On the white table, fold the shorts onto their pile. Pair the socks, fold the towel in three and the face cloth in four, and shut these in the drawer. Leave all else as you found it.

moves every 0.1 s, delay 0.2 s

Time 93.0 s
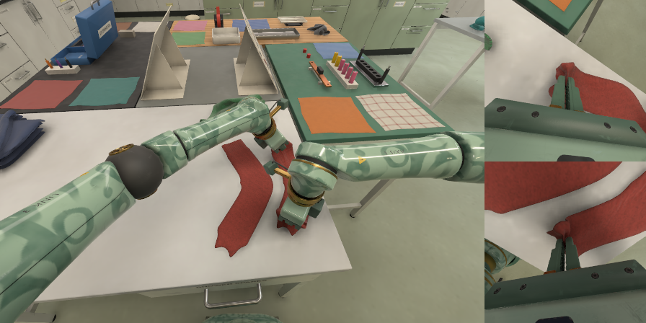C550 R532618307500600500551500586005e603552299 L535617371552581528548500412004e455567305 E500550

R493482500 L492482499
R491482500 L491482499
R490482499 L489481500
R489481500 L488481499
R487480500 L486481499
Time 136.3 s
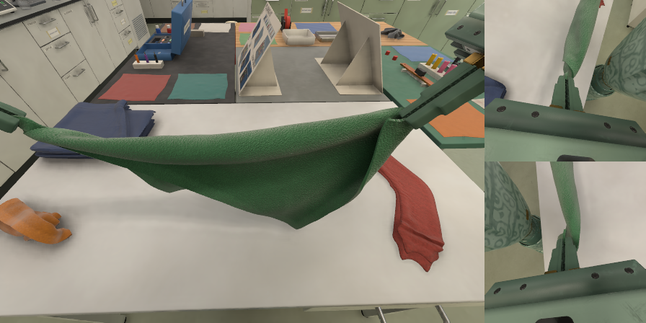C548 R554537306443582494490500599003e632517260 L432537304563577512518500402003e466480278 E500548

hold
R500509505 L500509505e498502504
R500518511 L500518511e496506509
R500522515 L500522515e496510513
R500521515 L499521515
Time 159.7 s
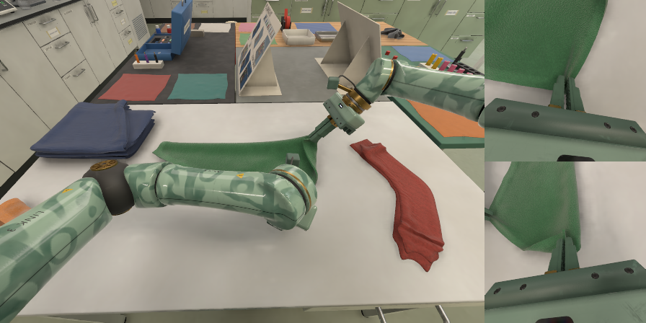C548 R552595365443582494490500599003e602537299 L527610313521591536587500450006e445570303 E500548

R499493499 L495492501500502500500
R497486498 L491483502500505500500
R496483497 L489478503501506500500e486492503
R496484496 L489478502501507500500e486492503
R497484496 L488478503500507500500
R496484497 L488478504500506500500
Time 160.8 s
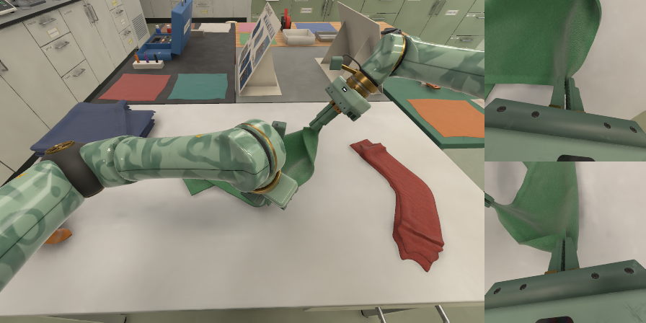C548 R549582363443582495490500599003e604530298 L517592317529590533576500435005e432562306 E500548

R495483496500502502500 L481480508500509500500
R494483496499502502500 L479480509500509500500e479496496
R494484497499501502500 L478481509500508499500
R493484497500501502500 L478482510500508499500
R493484496500502502500 L477481511500509500500
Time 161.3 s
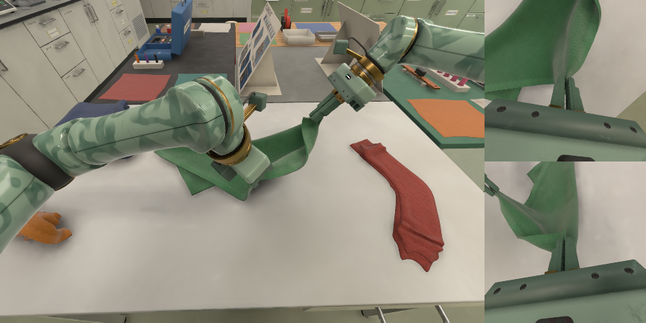C548 R546574361440580496493500600003e606526296 L507581321534590528564500423005e421557305 E500548

R494484496500502502500 L477480512501509500500
R494483496500501502500 L478480512501508500500
R494483497500501502500 L478481512500508500500
R494483497500502503500 L478480512500508500500
R494483497500502503500 L480480511500509499500e490495496
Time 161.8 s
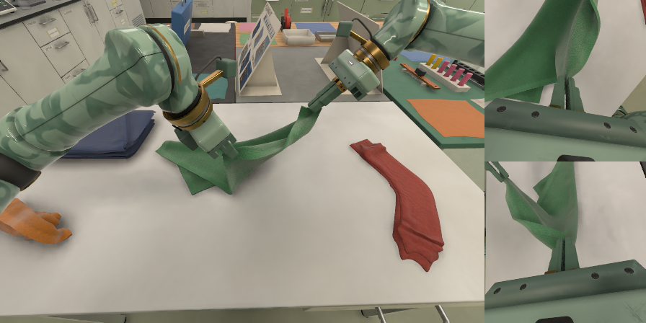C548 R542564359437577497495500600003e607523294 L494570328540589523550500413005e408553301 E500548

R493482496500502502500e500490497 L481480511500509499500e493495497
R493481497500501502500 L483480512500508500500
R493481497500501502500 L484478511501508500500
R494481498503501501500 L486478511503507500500
R494480498505501500500 L487478512506506501500
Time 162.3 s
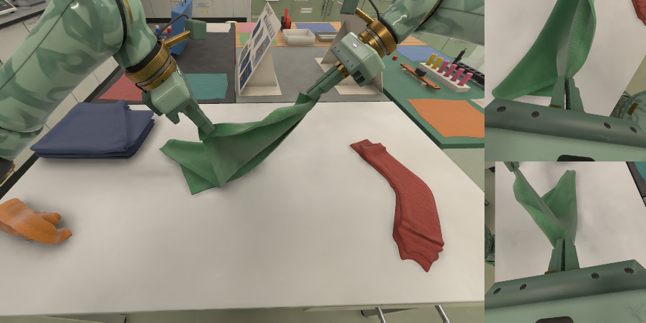C548 R539556358434575499498500600003e607520293 L484560334544588516536499407005e404549300 E500548

R494479498506500500500 L487477512507506502500
R494480498507500500500 L488477512507506501500
R493479499507500500500 L488476513506506501500
R493478498507500501500 L488476513506505501500
R493477498507500500500 L489475512507505501500e503490502
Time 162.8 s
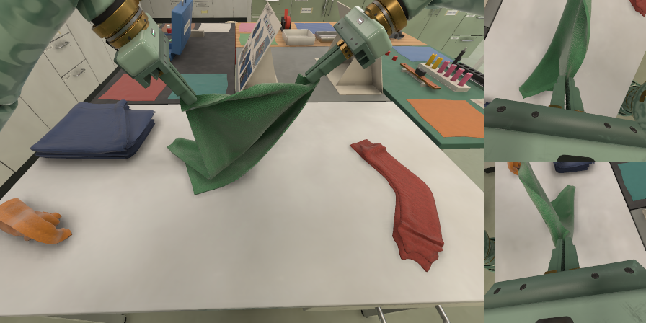C548 R535544357433574507499490599003e608515291 L476546341545587519523510403005e402541300 E500548

R493478498506500500500 L490475512507506501500e505491503
R493477499507500500500 L491475512507506502500
R493476499507500500500 L491475512507506502500
R493475499507500500500 L492474512507506501500
R493476499507500500500 L493474512507505501500
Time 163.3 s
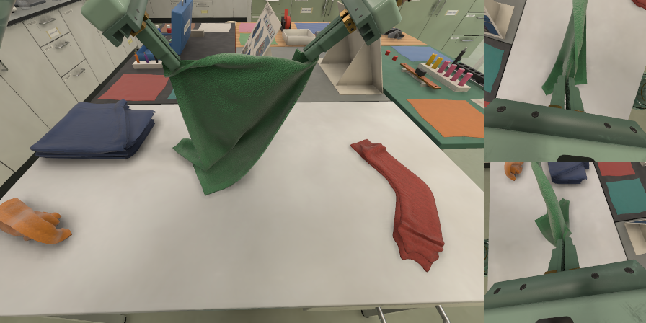C548 R531532356433572516499477597003e607509289 L470533348545586525512522403005e405534301 E500548

R493475499507500500500 L494474513507505501500
R493477498506500501500 L494475512506505501500
R496485499504500501500 L496484507504503501500
L499494502502501500500
hold
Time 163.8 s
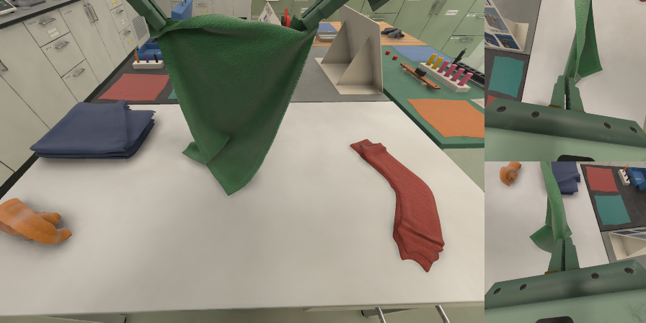C548 R528520356433570524499467594003e606506288 L467520354546584529502532405005e408528302 E500548

hold
hold
hold
L500500499
R500498499 L500499499
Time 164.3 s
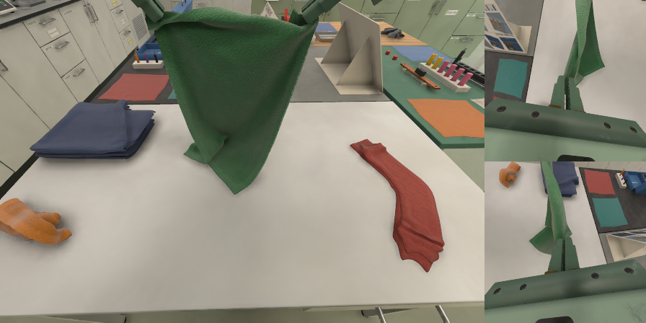C548 R527519356432569525499465594003e606505288 L466519355547583530501534406005e409527302 E500548

R500494498e499495499 L500494498e497492496
R499487497e498492500 L500487497501500500500e495481492
R499480497501500499500e497489500 L499479497e495473489
R500476497e495485500 L500475497e498468489
R501472499e494482499 L500473498e500466490
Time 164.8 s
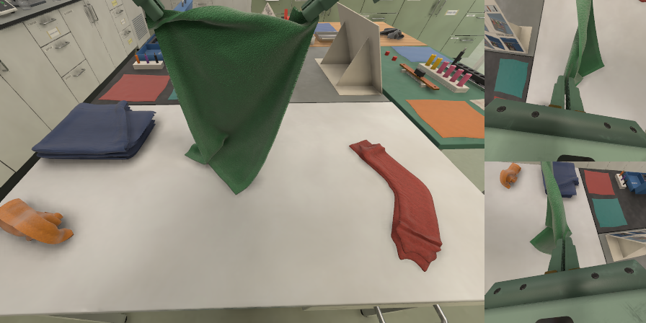C548 R527519357432569525499465594003e605506289 L466519356547583531501534406005e407523301 E500548

R501471500e493480499 L500471499e502466491
R500475499e494481498 L500474500e503471492
R500479499e495482498 L500478499e503476494
R500481500e496484498 L500481500e502479495
R500481500e496484498 L500481500e503479495
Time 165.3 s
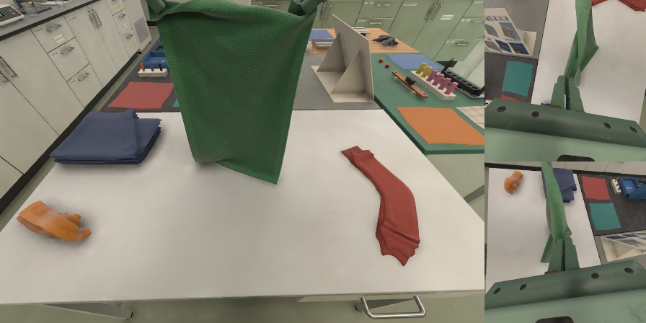C548 R527517362433570525499465594003e602509294 L467517361547583531501534406005e408520302 E500548

R500482499e497483497 L500482499e503481495
R500481500e496483498 L500481499e503479495
R500478500e495481499 L499478500e503476495
R500478500e495480498 L499478500e503475495
R500480500e495481499 L500480500e504477495
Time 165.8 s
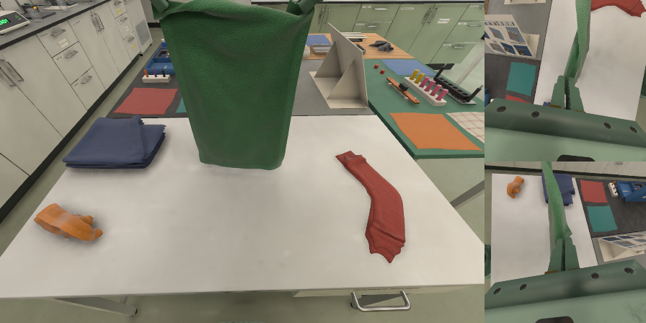C548 R527518367433570525499465594003e599509297 L467517366547583531501534406005e410518303 E500548

R500483501e496484499 L500483500e503480496
R500488501e498487499 L500488501e501484497
R500494500500500500500e499495501
Re500501501
R500500500
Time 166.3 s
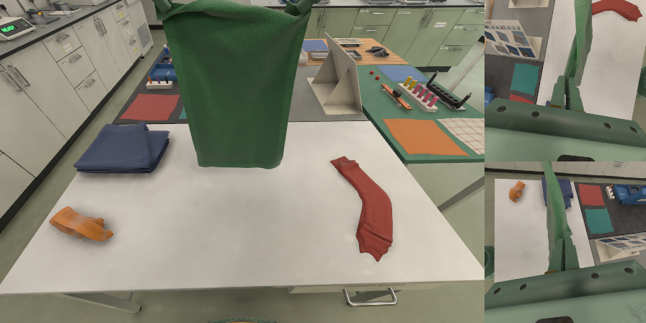C548 R527520371433570525499465594003e597513301 L466519370547583531501534406005e411519305 E500548

L500498500
hold
hold
hold
E500492
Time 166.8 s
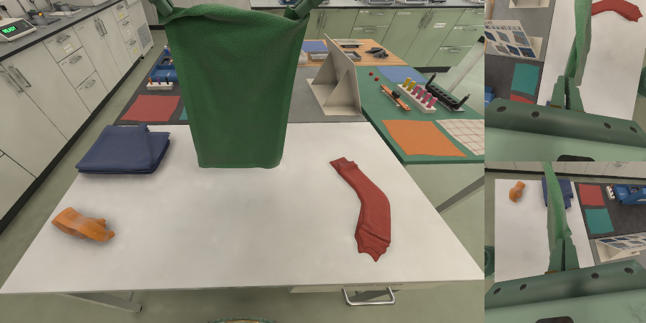C548 R527520371433570525499465594003e597514301 L466520370547583531501534406005e411520305 E500548

E500475
E500460
E500460
hold
hold
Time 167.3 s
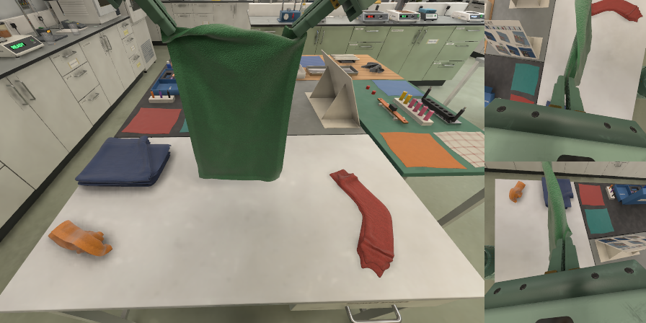C542 R527522370433570525499465594003e597515300 L466522369547583531501534406005e411521304 E500542

hold
hold
hold
hold
hold
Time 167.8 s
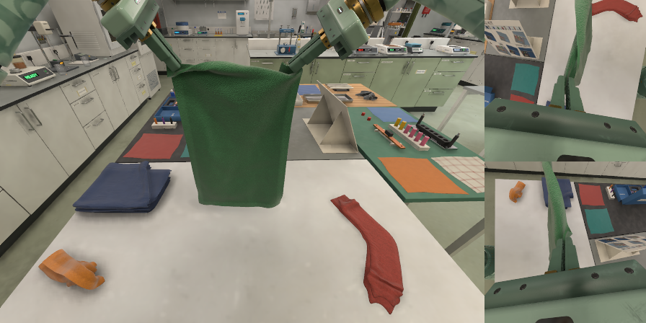C538 R527523369433570525499465594003e597516299 L467523368547583531501534406005e411522303 E500538

hold
hold
hold
hold
R500507498499498506500 L500509498499500500500
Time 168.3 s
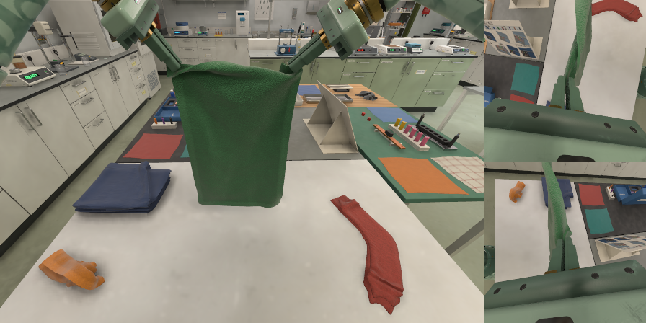C538 R527523369433570525499465594003e597516299 L467523368547583531501534406005e411522303 E500538

R500515497499496511500 L500518497
R501517498499496513500 L501521497498501500500
R501516497498496513500 L500520496
R500516495498495514500 L500519494498500500500
R499515494498496513500 L500518493
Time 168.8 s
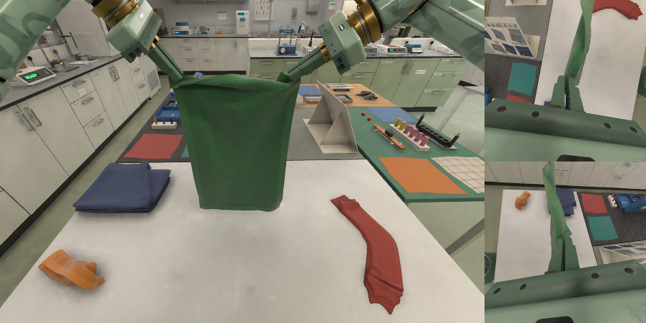C538 R527529368422559520499467594003e603527299 L467530367547584529501532405005e408528303 E500538

R499515493498498508500 L500517493498500500500
R500516492498499502500 L500516491497500500500
R500515488497499500500 L499516488497500501500
R500515486497500500500 L499515486497501500500
R500514484497500500500 L500514484496501500500
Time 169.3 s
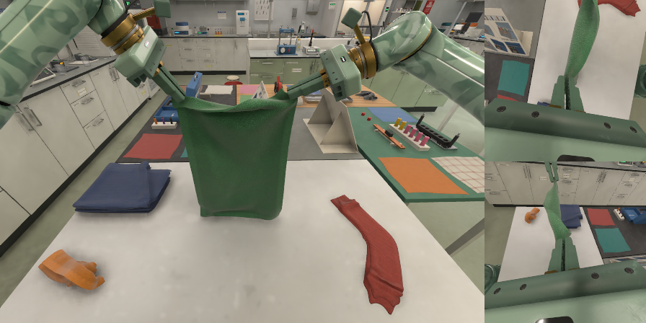C538 R527537365413547514499471596003e607536297 L467539364547584526501529404005e404533302 E500538

R500514483497500500500 L501513482496500500500
R500514481497500500500 L500514481497500500500
R500514480497499500500 L500514481497500500500
R500513480496499500500 L500513481497500500500
R501514480496500500500 L500513481496501500500
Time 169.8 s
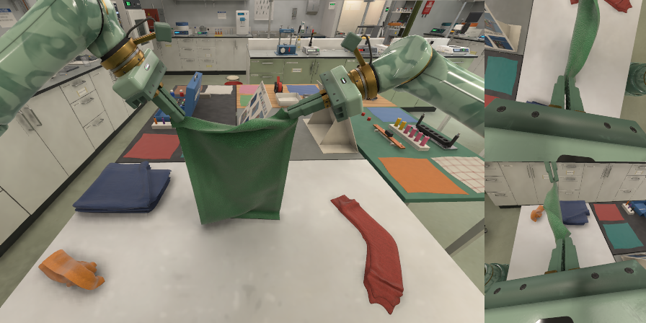C538 R527545357413548512500476597003e613541293 L467548356546586521501523403005e398538299 E500538

R501514481497500500500 L500514481496501500490
R500514482497500500500 L500514482497500500500
R500515482496500500500e509502490 L500515483496500500500
R500515483496499500500 L500515483496500500500
R500515484496499499500 L500515483496500500500
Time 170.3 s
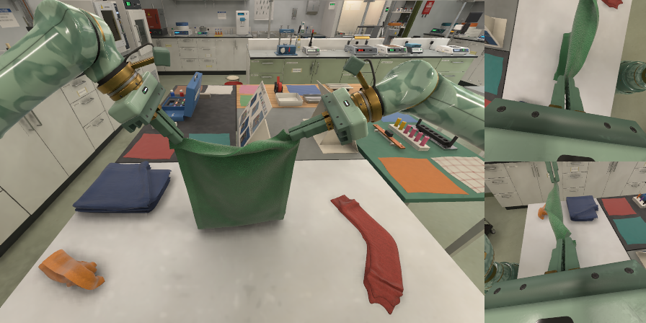C538 R527553347413549508499482598003e619545287 L467555346547587516501518402004e393542295 E500538

R500515484496500499500 L500515484496500500500
R500515484496500500500 L500515484495501500500
R500515483496500500500 L500515483496501500500
R500516483496500500500 L500515483496500500500
R501515484496500500500 L500515484496500500500
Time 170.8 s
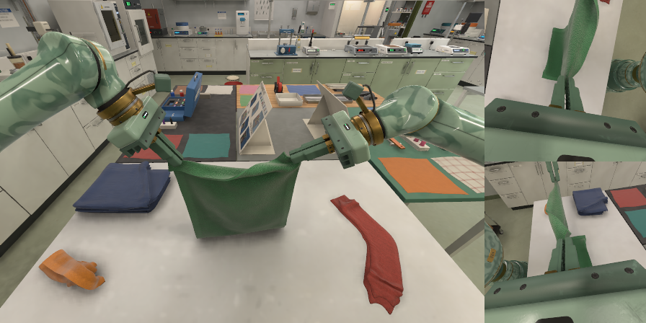C538 R527562338413550505499489599003e623548282 L467564337547588510501510401004e389546292 E500538

R500515484496500500500 L500516484496500500500
R500516484496500500500 L500516484496500500500
R500516483496499500500 L500515483496500500500
R501514484496499500500 L499514485496500500500
R500509490 L499509490497500500500
